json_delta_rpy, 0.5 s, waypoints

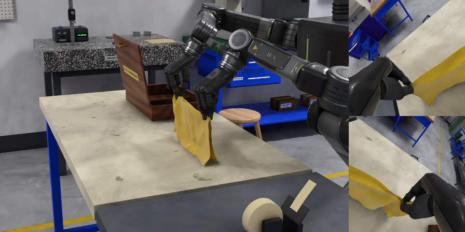R 532 -126 147, -2 7 -100, 100 0 -2, 0, tips 14 38 125, 16 52 126, 7 45 63, -10 43 56, -22 42 51. L 538 112 145, -2 0 -100, -100 0 2, 0, tips 15 -40 126, 17 -53 126, 7 -45 63, -10 -43 56, -22 -42 51. Base. Camera 1103 1321 535, -34 -90 -28, -93 36 0

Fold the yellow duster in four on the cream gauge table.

{"right": {"position": {"x": 60.9, "y": 11.3, "z": 36.1}, "rotation": {"roll": 0.1, "pitch": -0.4, "yaw": 0.0}, "thumb": {"thumb_x": 2.0, "thumb_y": 15.1, "thumb_z": -5.1}, "index": {"index_x": 2.1, "index_y": -12.8, "index_z": -4.6}, "middle": {"middle_x": 0.0, "middle_y": -0.2, "middle_z": 0.6}, "ring": {"ring_x": -0.6, "ring_y": -0.1, "ring_z": -0.1}, "little": {"little_x": 0.4, "little_y": 0.0, "little_z": 0.1}}, "left": {"position": {"x": 58.5, "y": 14.2, "z": 36.8}, "rotation": {"roll": 0.0, "pitch": -0.4, "yaw": 0.1}, "thumb": {"thumb_x": 1.3, "thumb_y": -16.6, "thumb_z": -5.2}, "index": {"index_x": 2.3, "index_y": 15.9, "index_z": -5.8}, "middle": {"middle_x": 0.0, "middle_y": 0.0, "middle_z": -0.1}, "ring": {"ring_x": -0.1, "ring_y": -0.2, "ring_z": -0.1}, "little": {"little_x": 0.6, "little_y": 0.7, "little_z": 0.4}}}
